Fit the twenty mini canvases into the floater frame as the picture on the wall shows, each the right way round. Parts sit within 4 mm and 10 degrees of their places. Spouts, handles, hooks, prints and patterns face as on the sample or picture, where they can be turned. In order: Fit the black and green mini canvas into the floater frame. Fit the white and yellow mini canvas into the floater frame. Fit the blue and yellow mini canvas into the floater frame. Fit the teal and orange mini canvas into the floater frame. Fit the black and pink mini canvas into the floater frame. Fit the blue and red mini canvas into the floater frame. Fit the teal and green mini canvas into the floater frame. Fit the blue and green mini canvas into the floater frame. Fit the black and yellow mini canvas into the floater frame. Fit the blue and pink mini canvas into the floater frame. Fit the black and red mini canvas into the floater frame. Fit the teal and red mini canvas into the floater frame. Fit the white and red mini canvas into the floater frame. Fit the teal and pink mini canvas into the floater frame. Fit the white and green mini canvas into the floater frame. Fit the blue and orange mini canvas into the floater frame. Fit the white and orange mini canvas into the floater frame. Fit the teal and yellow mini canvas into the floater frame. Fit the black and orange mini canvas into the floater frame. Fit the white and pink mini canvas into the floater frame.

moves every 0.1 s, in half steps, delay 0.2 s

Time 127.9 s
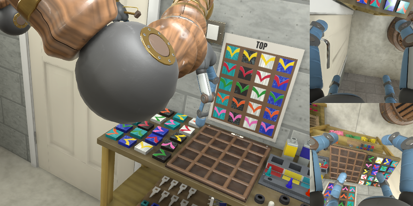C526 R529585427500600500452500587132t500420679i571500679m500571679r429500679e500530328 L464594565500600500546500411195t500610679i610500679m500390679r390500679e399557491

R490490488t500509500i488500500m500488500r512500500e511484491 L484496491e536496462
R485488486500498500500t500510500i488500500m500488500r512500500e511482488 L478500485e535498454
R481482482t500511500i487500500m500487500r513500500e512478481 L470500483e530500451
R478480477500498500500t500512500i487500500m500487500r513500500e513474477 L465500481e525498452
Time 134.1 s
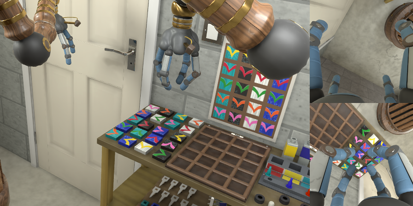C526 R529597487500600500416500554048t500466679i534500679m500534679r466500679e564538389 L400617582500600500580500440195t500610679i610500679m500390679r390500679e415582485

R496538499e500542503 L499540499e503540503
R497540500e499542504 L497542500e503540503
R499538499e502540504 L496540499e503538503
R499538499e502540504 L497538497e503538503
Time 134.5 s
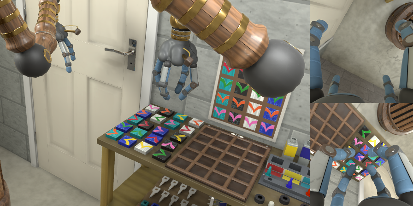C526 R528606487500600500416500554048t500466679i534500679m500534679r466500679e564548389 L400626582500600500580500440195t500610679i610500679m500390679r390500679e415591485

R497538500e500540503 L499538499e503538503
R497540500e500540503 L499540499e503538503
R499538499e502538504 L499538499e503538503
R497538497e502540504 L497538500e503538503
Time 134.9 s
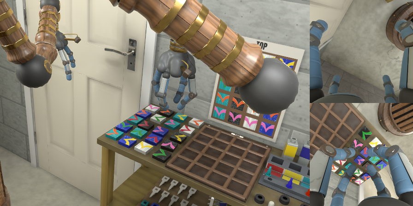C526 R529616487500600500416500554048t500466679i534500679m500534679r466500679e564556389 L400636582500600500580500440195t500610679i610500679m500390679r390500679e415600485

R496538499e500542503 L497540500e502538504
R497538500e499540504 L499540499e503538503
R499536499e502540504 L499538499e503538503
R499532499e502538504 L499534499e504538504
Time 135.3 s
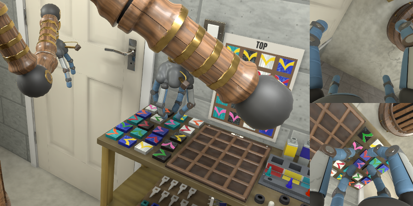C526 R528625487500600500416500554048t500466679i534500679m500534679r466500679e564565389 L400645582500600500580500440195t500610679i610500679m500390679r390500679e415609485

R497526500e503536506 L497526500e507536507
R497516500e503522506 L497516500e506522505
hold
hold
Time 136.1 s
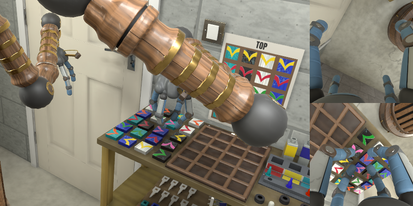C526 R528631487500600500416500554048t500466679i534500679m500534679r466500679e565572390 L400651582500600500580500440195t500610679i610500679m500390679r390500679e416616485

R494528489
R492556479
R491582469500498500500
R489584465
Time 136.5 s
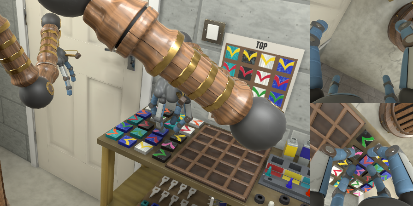C526 R528640483500600500416500554048t500466679i534500679m500534679r466500679e563575387 L400651582500600500580500440195t500610679i610500679m500390679r390500679e416616485

R489572468
R492552479
R495536490
R497518497
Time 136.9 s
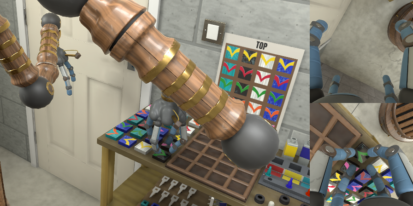C526 R526654478500600500415500553048t500466679i534500679m500534679r466500679e558580379 L400651582500600500580500440195t500610679i610500679m500390679r390500679e416616485

hold
hold
hold
hold
hold
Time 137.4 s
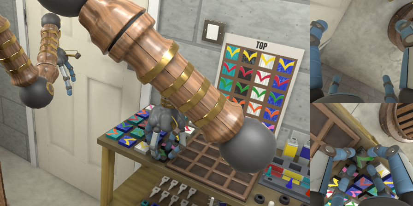C526 R526656478500600500415500553048t500466679i534500679m500534679r466500679e558581379 L400651582500600500580500440195t500610679i610500679m500390679r390500679e416616485

R499498501
hold
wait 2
R497506500t500505500i495500500m500495500r505500500
R497512500
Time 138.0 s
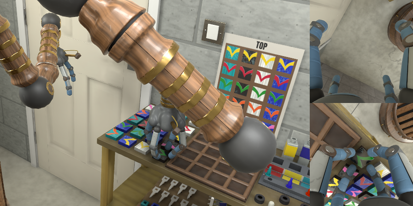C526 R526656478500600500415500553048t500466679i534500679m500534679r466500679e558581379 L400651582500600500580500440195t500610679i610500679m500390679r390500679e416616485

Rt500505500i495500500m500495500r505500500
Rt500501499i499500499m500499499r501500499
R499502499t500505497i492500496m500492496r508500496
L499500499
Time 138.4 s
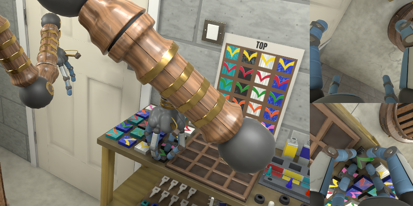C526 R526658478500600500415500553041t500470679i530500679m500531679r469500679e558581379 L400651582500600500580500440195t500610679i610500679m500390679r390500679e416616485

hold
Rt500503499i494500498m500495498r506500498
R499496499i493500497m500494497r507500497
R500488500t500502499i492500497m500493497r508500497
R504474501501504499500t500503499i491501496m500492497r509501496
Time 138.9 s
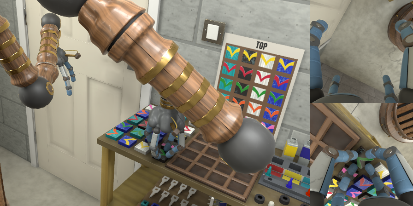C526 R526657478500600500415500553033t500474677i527499677m500527677r472499678e558581379 L400651582500600500580500440195t500610679i610500679m500390679r390500679e416616485

R510464501501510499500t500504498i490501495m500491496r511501495
R521460504500522500500t500505498i489501495m500490496r512501495
R536462509500534500500t500506497i487500494m500489495r513501494
R550472511500548500500t500507497i486500494m500488494r514500494
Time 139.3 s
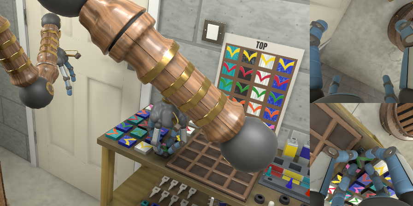C526 R529651479500600500420500561032t500474677i527500678m500526677r472500678e558580379 L400651582500600500580500440195t500610679i610500679m500390679r390500679e416616485

R561484514500558500500t500508496i485500493m500487493r515501493
R564492516500562500500t500509496i484500492m500486493r516501492
R564496516499562499500t500510495i483500491m500485492r517501491
R564498516499562499500i482500491m500484492r518501491
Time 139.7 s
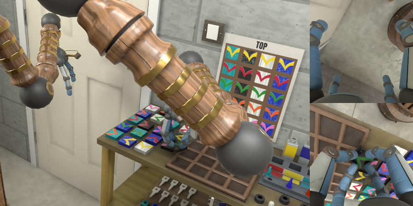C526 R544647482499600500457500590032t500474677i527500678m500526677r473499678e555584378 L400651582500600500580500440195t500610679i610500679m500390679r390500679e416616485

R563498515501562499500
R564498513501562499500e492514517
R564498513500562497500e496510521
R566502515500562497500e492510526
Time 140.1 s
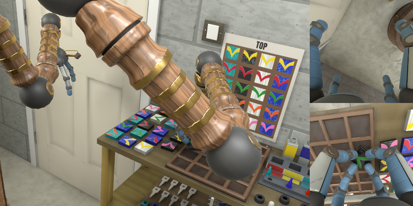C526 R558647485499600500503500600032t500474677i527500678m500526677r473499678e553588381 L400651582500600500580500440195t500610679i610500679m500390679r390500679e416616485

R561508516501560499500e491510527
R551518512501550499500
R538524509500536497500
R523522505500522497500
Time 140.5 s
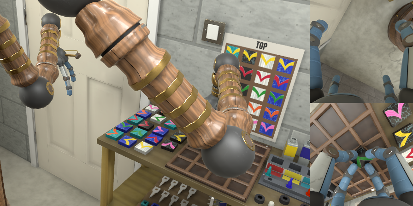C526 R570649488499600500540501591032t500474677i527500678m500526677r473499678e551590386 L400651582500600500580500440195t500610679i610500679m500390679r390500679e415616485

R509518503500510497500
hold
R497500500501500499500
hold
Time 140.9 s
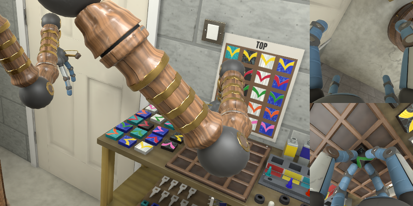C526 R574653489500600499550501587032t500474677i527500678m500526677r473499678e550592388 L400651582500600500580500440195t500610679i610500679m500390679r390500679e415616485

R499498499501500499500
hold
R497498500
R497502503
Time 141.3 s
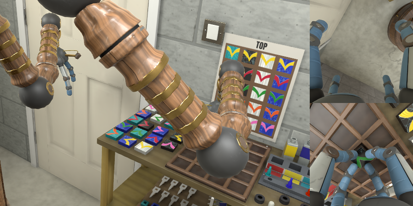C526 R574653489500600500550500587032t500474677i527500678m500526677r473499678e549592387 L400651582500600500580500440195t500610679i610500679m500390679r390500679e416616485

R499508504
R497508503
R496506502
R497502500
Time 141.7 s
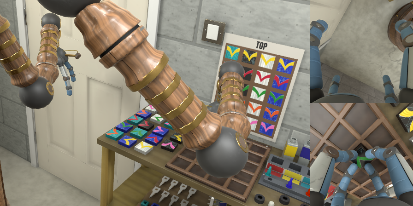C526 R574655489500600500550500587032t500474677i527500678m500526677r473499678e549592388 L400651582500600500580500440195t500610679i610500679m500390679r390500679e416616485

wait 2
Rt500508496i484500492m500486493r516501492
R499500499t500502498i493500496m500495496r507501496
Rt500495501i503500500m500504501r497501500
Rt500492502i506500501m500508502r494501501
Ri507501502m500509503r493501502
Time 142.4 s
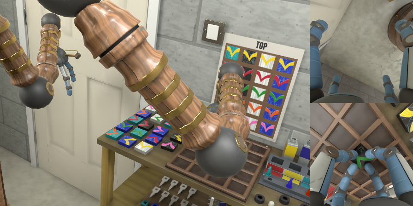C526 R574655490500600500550500587033t500474677i528499677m500526677r472499677e549592388 L400651582500600500580500440195t500610679i610500679m500390679r390500679e416616485

Rt500494501m500506501r495500501
Rt500498500i502500500m500502500
R497494500
R493488499t500501500
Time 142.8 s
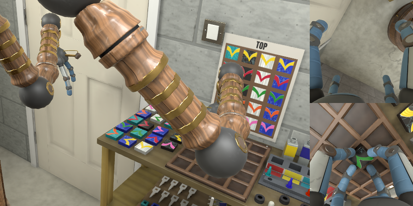C526 R574655489500600500550500587049t500465679i534500679m500534679r466500679e549593388 L400651582500600500580500440195t500610679i610500679m500390679r390500679e416616485

R484482499
R469476498
R449470499
R426472497e490512499
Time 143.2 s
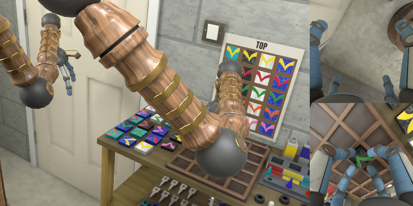C526 R571652489500600500550500587048t500466679i534500678m500534679r466500679e548593388 L400651582500600500580500440195t500610679i610500679m500390679r390500679e416616485

R405482496500502500500e496504496
R394492496e517484494
R389496495499502501500e520480499
R391500494499502501500e516484507
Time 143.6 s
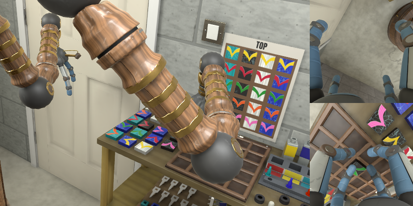C526 R549648489501600500551499586048t500466679i534500678m500534679r466500679e548593386 L400651582500600500580500440195t500610679i610500679m500390679r390500679e416616485

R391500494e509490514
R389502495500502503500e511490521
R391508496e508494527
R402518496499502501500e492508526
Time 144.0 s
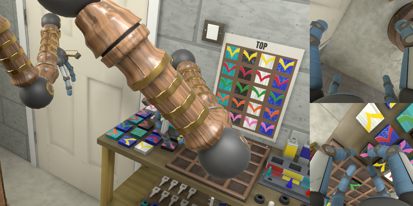C526 R528648488501600500552499585048t500466679i534500678m500534679r466500679e550591387 L400651582500600500580500440195t500610679i610500679m500390679r390500679e416616485

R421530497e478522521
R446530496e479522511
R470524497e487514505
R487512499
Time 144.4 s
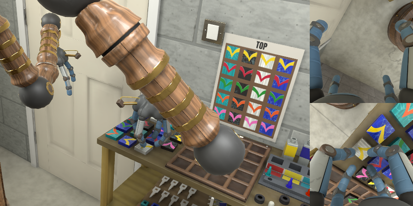C526 R510655488501600500553500585048t500466679i534500678m500534679r466500679e548594391 L400651582500600500580500440195t500610679i610500679m500390679r390500679e416616485

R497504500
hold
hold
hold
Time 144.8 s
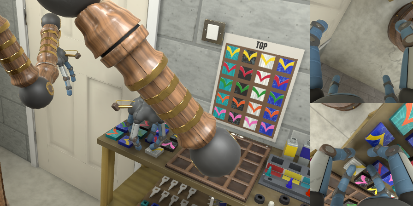C526 R509656488500600500553500585048t500466679i534500678m500534679r466500679e547595391 L400651582500600500580500440195t500610679i610500679m500390679r390500679e416616485

R503488497
R510476495
R521470492
R532474489
R534500488
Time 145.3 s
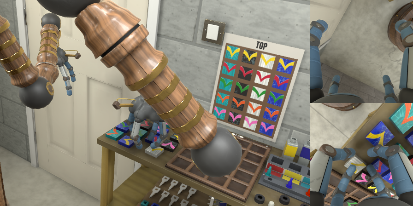C526 R511653487500600500553500585048t500466679i534500678m500534679r466500679e548593390 L400651582500600500580500440195t500610679i610500679m500390679r390500679e416616485

R532524489
R522526494
R510518495
hold
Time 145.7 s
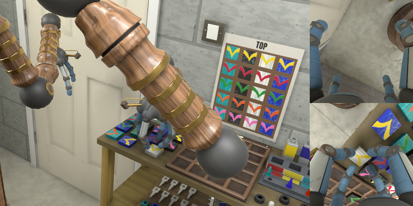C526 R519654485500600500553500585048t500466679i534500678m500534679r466500679e549592386 L400651582500600500580500440195t500610679i610500679m500390679r390500679e416616485

R499502499
hold
R499498499
R499498499t500502500i498500500m500497500r502500500
R499506499t500504500i496500500m500495500r505500500
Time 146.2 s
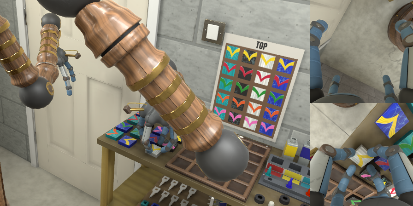C526 R519656485500600500553500585048t500466679i534500678m500534679r466500679e549592385 L400651582500600500580500440195t500610679i610500679m500390679r390500679e416616485

R499512499t500504500m500495500
Rt500504500i496500500m500495500r505500500
Rt500504500i496500500m500499500r505500500
Rt500502499i497500499m500496498r503500499
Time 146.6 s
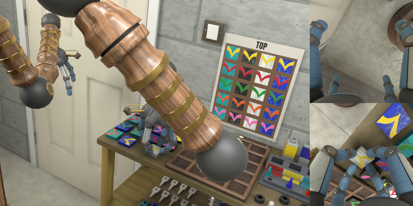C526 R519657485500600500553500585039t500471679i530500679m500529679r471500679e549593385 L400651582500600500580500440195t500610679i610500679m500390679r390500679e416616485

Rt500505498i492500497m500490496r508500497
Rt500506498i490500496m500489496r509500496
Rt500506498i490500496m500490496r509500496
R499496499i489501496m500489496r510500496
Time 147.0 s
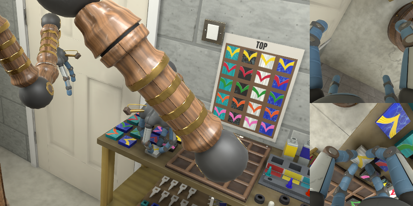C526 R519657485500600500553500585032t500475677i528499678m500527678r474500678e549593385 L400651582500600500580500440195t500610679i610500679m500390679r390500679e416616485

R499488499t500505497i488501495m500488495r511500495
R506474503t500506497i487501494m500487494r512500494
R517464505t500507496i486501493m500487493r513501493
R541460511501500499500e524474506
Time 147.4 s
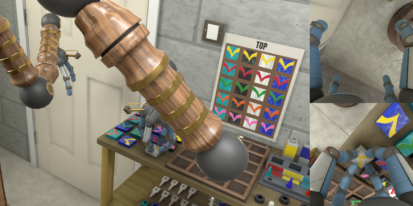C526 R520655485500600500553500585032t500475678i528499679m500526679r474499678e549592385 L400651582500600500580500440195t500610679i610500679m500390679r390500679e416616485

R566462518504500498500
R591468525504498498500
R609476530504498498500
R617486533504498498500t500508496i485501493m500485493r514501493
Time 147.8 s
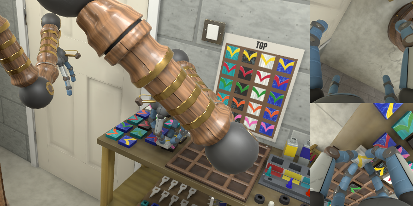C526 R534647489501600502552498585032t500475678i528499679m500526678r474499678e555586386 L400651582500600500580500440195t500610679i610500679m500390679r390500679e416616485

R616494534506498497500t500509495i483501491m500483491r516501491e527464515
R617496533t500511494i481501490m500481490r518501490e527464518
R617498533505500494500i480501490r519501490e523468522
R616498532505498494500e521470525
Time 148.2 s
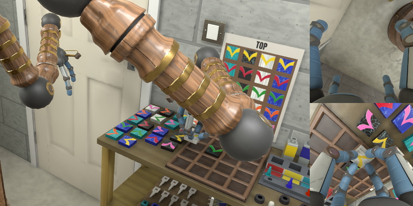C526 R564645497502600505551495586031t500475678i528499679m500526679r474499678e561578389 L400651582500600500580500440195t500610679i610500679m500390679r390500679e416616485

R617498533505498494500e518470531
R616502534507500496500e517472538
R611508533507500496500e513474542
R593518527504498496500
